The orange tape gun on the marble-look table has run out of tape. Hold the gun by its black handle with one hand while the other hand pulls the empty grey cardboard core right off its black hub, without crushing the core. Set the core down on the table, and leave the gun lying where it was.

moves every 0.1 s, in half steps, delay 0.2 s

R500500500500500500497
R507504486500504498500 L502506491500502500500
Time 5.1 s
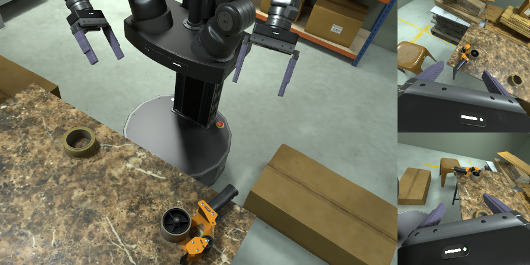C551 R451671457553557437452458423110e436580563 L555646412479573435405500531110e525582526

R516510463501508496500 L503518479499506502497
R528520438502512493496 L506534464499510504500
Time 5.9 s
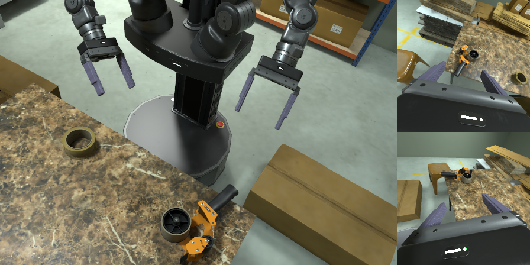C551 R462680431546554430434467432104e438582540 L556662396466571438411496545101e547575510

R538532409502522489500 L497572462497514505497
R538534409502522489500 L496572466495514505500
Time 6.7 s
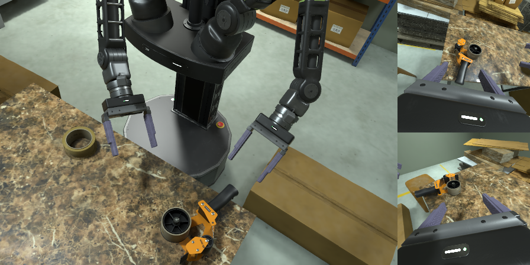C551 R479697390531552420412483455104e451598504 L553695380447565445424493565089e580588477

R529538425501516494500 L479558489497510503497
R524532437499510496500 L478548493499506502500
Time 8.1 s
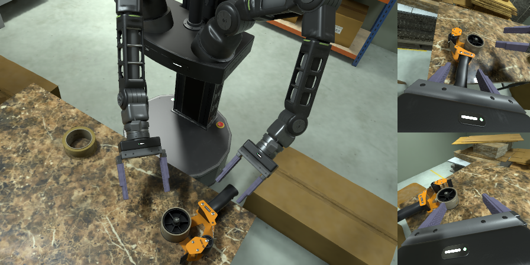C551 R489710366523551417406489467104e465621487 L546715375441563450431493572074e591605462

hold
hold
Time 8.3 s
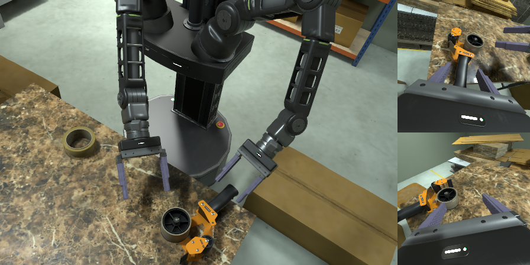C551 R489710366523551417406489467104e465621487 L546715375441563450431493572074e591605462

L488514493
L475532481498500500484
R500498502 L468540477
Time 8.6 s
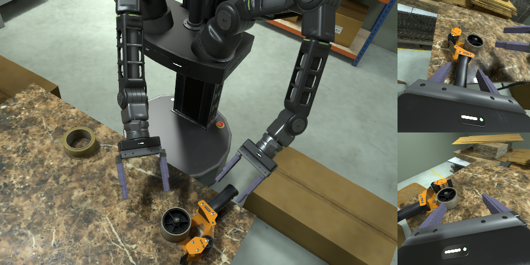C551 R489710366523551417406489467104e465621487 L546715375441563450431493572074e591605462

L470540476
L475532481
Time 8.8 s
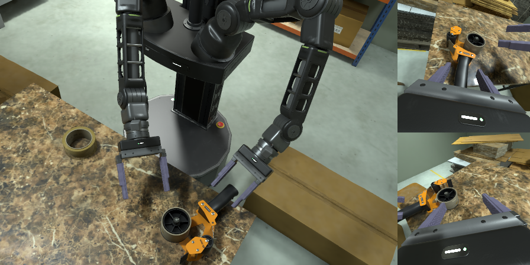C551 R489710366523551417406489467104e465621487 L542720372440562450431493572074e592609459

L483522488
L490510494
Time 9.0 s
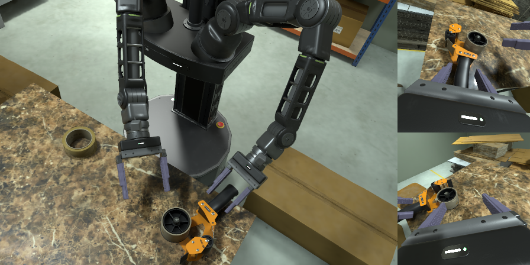C551 R489710366523551417406489467104e465621487 L538725369440562450431493572058e593616454

hold
hold
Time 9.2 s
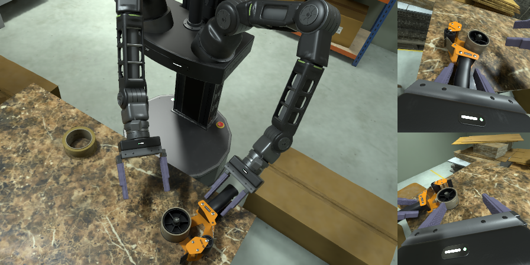C551 R489710366523551417406489467104e465621487 L537726368440562450431493572058e593617453

L500496502500500500460
L499496502500500500460
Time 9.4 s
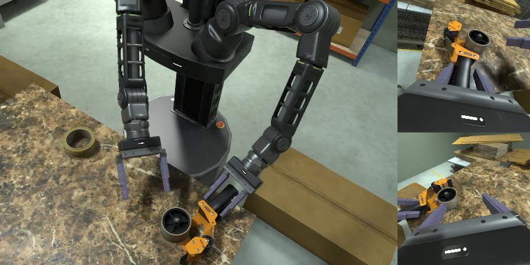C551 R489710366523551417406489467104e465620487 L537727368440562450431493572058e593617453

L499498502500500500460
hold
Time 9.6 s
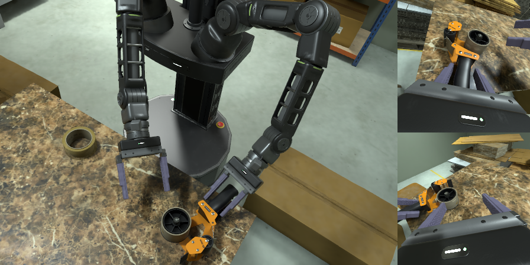C551 R489710366523551417406489467104e465621487 L537727368440563450431493572058e593617453

L500498502500500500460
L499496502500500500460
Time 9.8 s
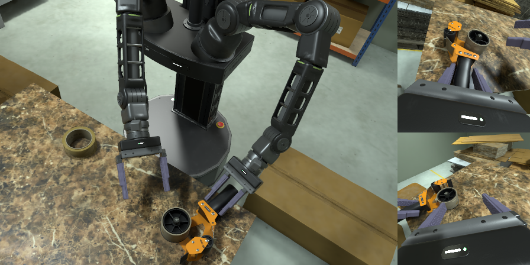C551 R489710366523551417406489467104e465621487 L537727368440563450431493572045e593617453

hold
hold
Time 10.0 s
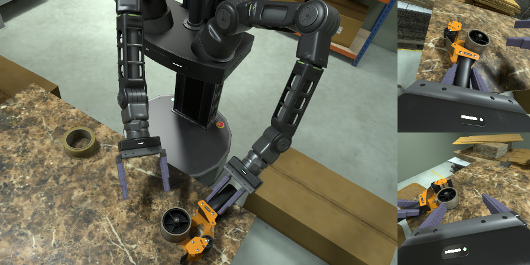C551 R489710366523551417406489467104e465621487 L537727368440563450431493572040e593617453

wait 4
L500496502
hold
hold
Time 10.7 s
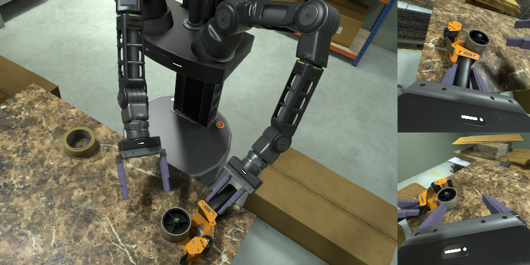C551 R489710366523551417406489467104e465621487 L537727368441563450431493572040e593617453

L484496510
L465496517
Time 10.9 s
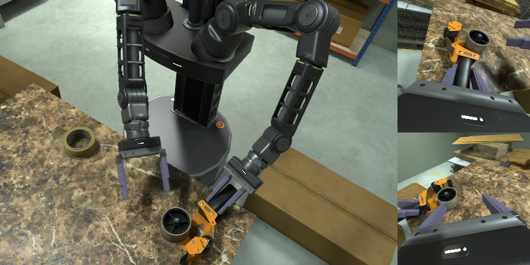C551 R489710366523551417406489467104e465621487 L537727368440563450431493572040e593617453

L448496523
L441496527e515514504
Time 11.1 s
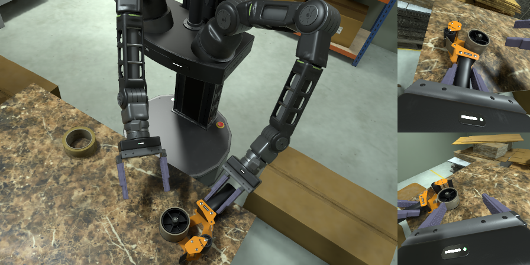C551 R489710366523551417406489467104e465620487 L535727369441563449431493572040e593617453

L439496527
L443496526
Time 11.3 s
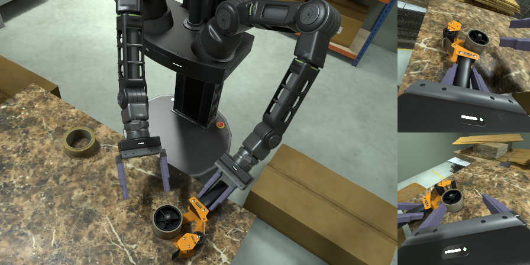C551 R489710366523551417406489467104e465620487 L529726371441563449431493572040e593617453

L450496524
L460498522
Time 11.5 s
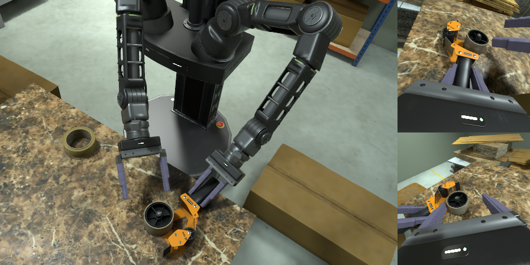C551 R489710366523551417406489467104e465621487 L523726374441563449431493572040e596620454

L477504514495502503500
L494508508491502506500
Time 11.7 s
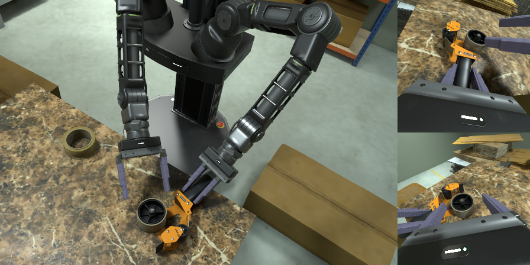C551 R489710366523551417406489467104e465621487 L518726376441563450431492572040e595620453

L503516505492500508500
L505522505493500506500
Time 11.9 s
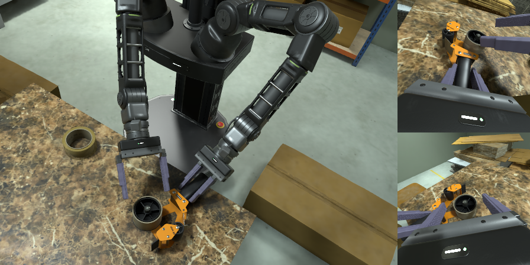C551 R489710366523551417406489467104e465621487 L516727377439560448432493573040e593619452

L503520503495500503500
L503524503
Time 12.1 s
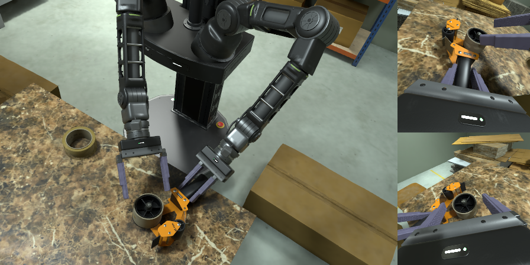C551 R489709366523551417406489467104e465621487 L516727377437556446432493573040e594622451

L503526503500500500500
hold
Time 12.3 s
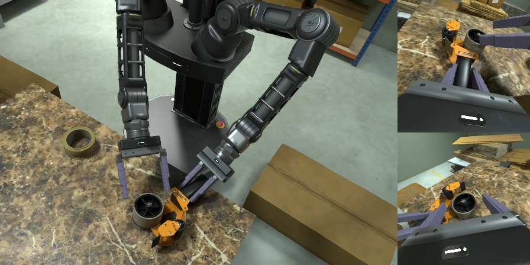C551 R489710366523551417406489467104e465621487 L516727377436554445432493573039e595623451

hold
R504516485500498500500
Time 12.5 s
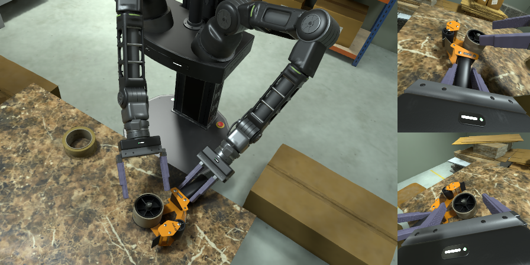C551 R489710366523551417406489467104e465621487 L516727377435553445432493573039e595624451

R509536469500496500497
R508546465500496500500
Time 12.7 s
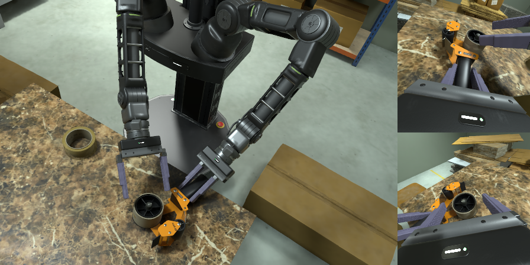C551 R489710366523551417406489467104e465621487 L516727377435553445432493573039e596624451

R507546468500496498500
R505540476
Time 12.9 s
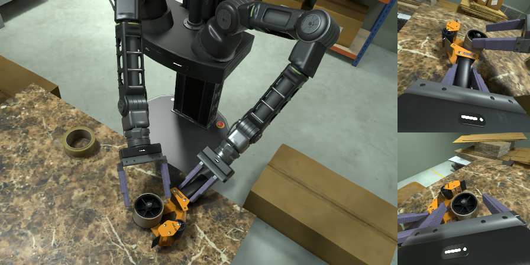C551 R490715362524551418407489465104e464627485 L516727377435553445432493573039e596624451

R503530485500500500497
R502514493
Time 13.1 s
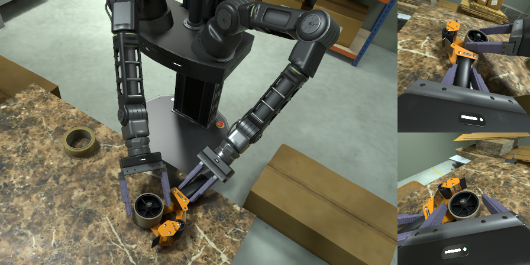C551 R491720358525551418407489464101e462635483 L516727377435553445432493573039e596624451

R500504498498500500497
hold
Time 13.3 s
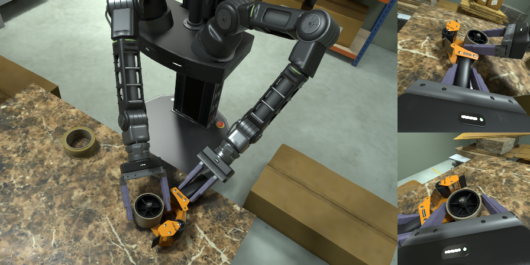C551 R492723357525552418407489464098e462640482 L516727377435553445432493573039e596624451

R500498500500500500497
hold
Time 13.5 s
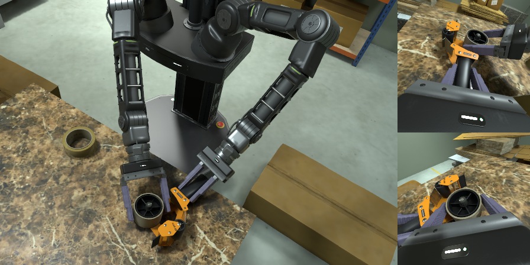C551 R491723357525551418407488464095e462640481 L516727377435553445432493573039e596624451

R498498500500500500497
hold
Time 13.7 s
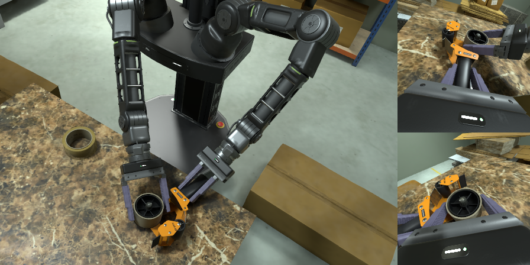C551 R492723357525551418407488464092e463640481 L516727377435553445432493573039e596624451

R498500500500500498497
hold
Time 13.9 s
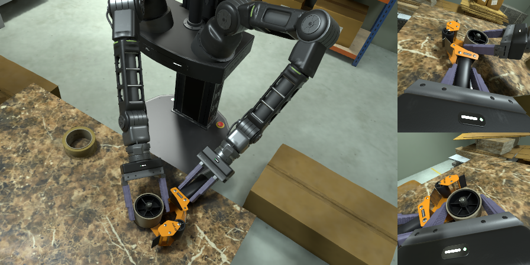C551 R492723357525551418407488464089e463640481 L516727377435553445432493573039e596624451

R500500500500500500497
hold
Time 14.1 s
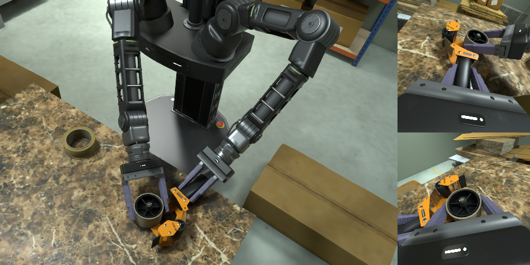C551 R491723357525551418407489464086e462640481 L516727377435553445432493573039e596624451

R502500500500498500497
hold
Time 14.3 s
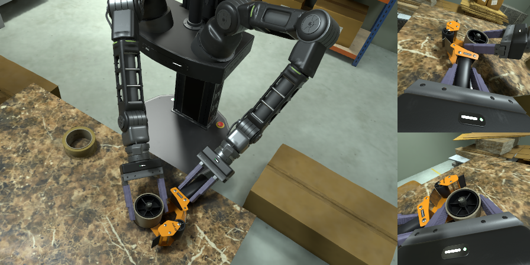C551 R491723357525551418407489465083e462640481 L516727377435553445432493573039e596624451

R502500500500500500500
hold
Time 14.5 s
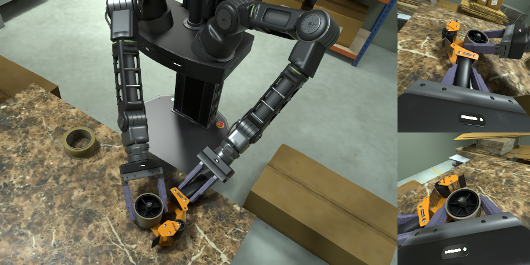C551 R491723357526551418407489464082e461641481 L516727377435553445432493573039e596624451

hold
R502496501
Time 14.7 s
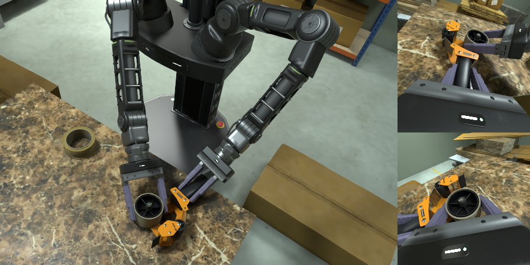C551 R491723357526551418407489464082e462641481 L516727377435553445432493573039e596624451

R502492501
R502486501
R504482501
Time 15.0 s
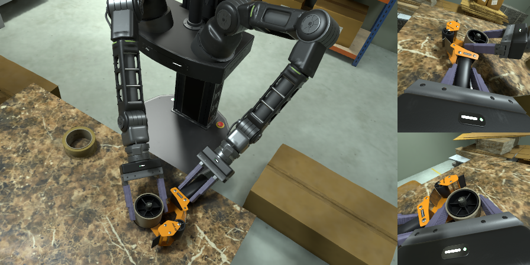C551 R491723357525551418407489464082e462640481 L516727377435553445432493573039e596624451

hold
hold
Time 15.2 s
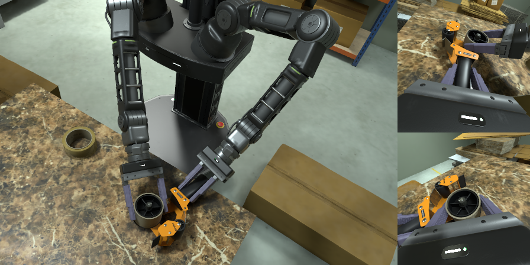C551 R491722357525551418407489464082e462639482 L516727377435553445432493573039e596624451

hold
hold
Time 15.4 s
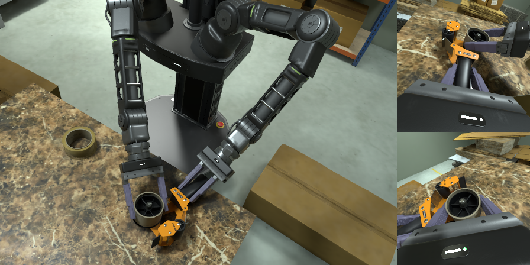C551 R491721357525551418407489464082e462639482 L516727377435553445432493573039e596624451

R502490501
R502486501
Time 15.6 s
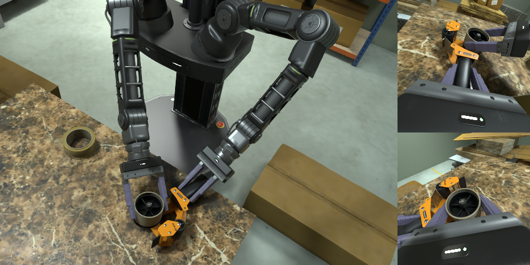C551 R491721357525551418407489464082e462639482 L516727377435553445432493573039e596624451

R504482501
R504480501
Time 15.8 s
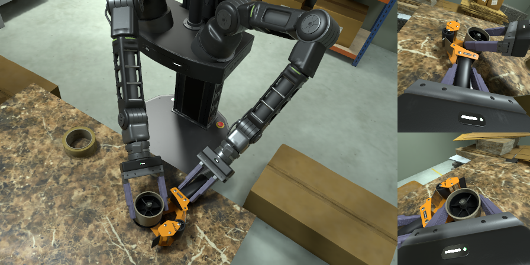C551 R491721357525551418407489464082e462638482 L516727377435553445432493573039e596624451

R504478501
R504478501
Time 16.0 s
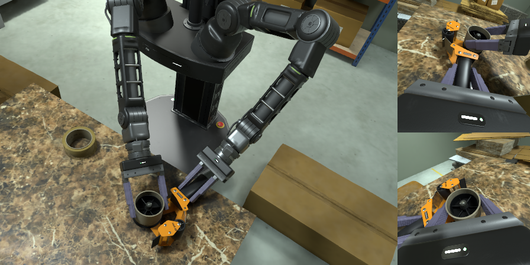C551 R492719357525551418407489464082e462637482 L516727377435553445432493573039e596624451

R504478501
R504478501
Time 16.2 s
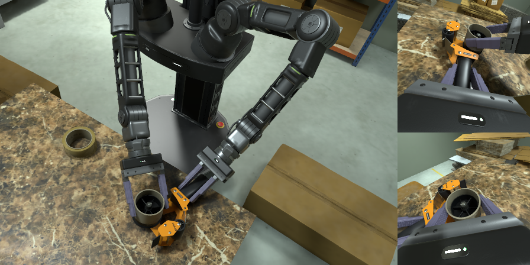C551 R492718357525551418407489464082e462636482 L516727377435553445432493573039e596624451

R504476501
R504476501
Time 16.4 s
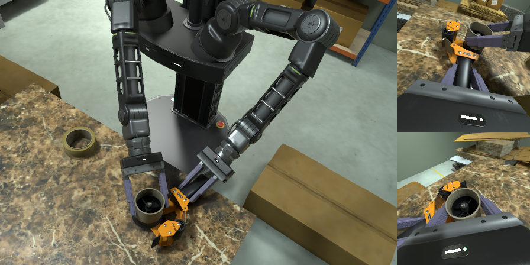C551 R492716358525552418407489464082e462635482 L516727377435553445432493573039e596624451

R504476501
R504476501
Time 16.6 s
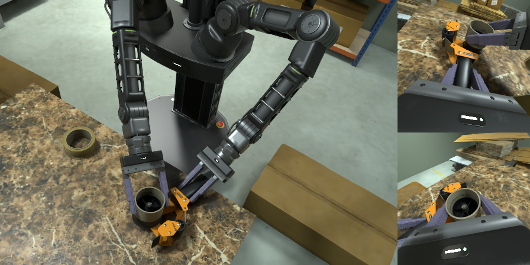C551 R492715358525552418407489464082e462634483 L516727377435553445432493573039e596624451

R505472503
R501476504
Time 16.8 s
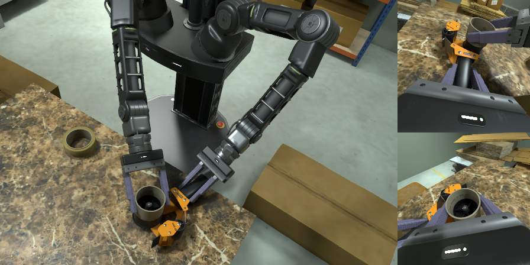C551 R492712358526551418407489464082e462632483 L516727377435553445432493573039e596624451

R499470502
R500470502
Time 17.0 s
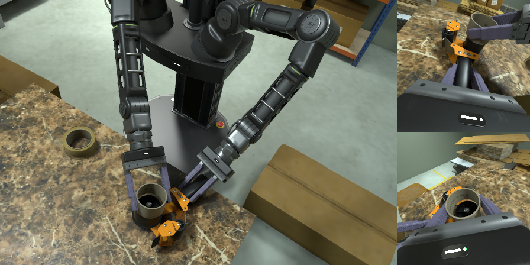C551 R493710358526551418407489464082e462630484 L516727377435553445432493573039e595624451

R500480502
hold
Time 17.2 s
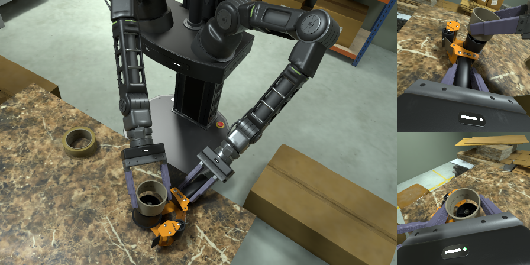C551 R493706358526551418407489464082e461628485 L516727377435553445432493573040e596624451

hold
hold
